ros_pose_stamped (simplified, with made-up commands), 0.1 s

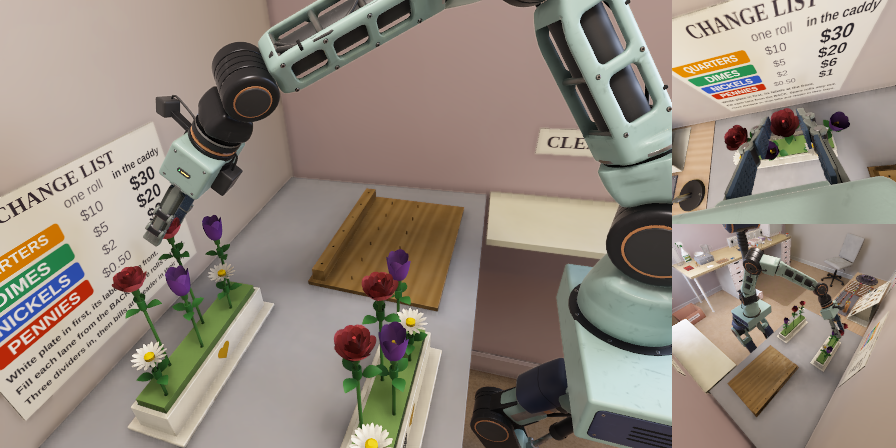R 704 121 294, 66 4 -75, 7 -100 1, 45. Base. Camera 252 527 615, 32 -78 -54, -94 -33 -8
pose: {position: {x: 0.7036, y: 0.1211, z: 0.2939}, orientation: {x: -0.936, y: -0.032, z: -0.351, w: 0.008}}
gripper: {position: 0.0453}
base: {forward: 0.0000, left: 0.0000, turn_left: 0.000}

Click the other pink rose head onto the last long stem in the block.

pose: {position: {x: 0.7029, y: 0.1195, z: 0.2887}, orientation: {x: -0.936, y: -0.032, z: -0.350, w: 0.008}}
gripper: {position: 0.0369}
base: {forward: -0.0002, left: -0.0001, turn_left: 0.000}
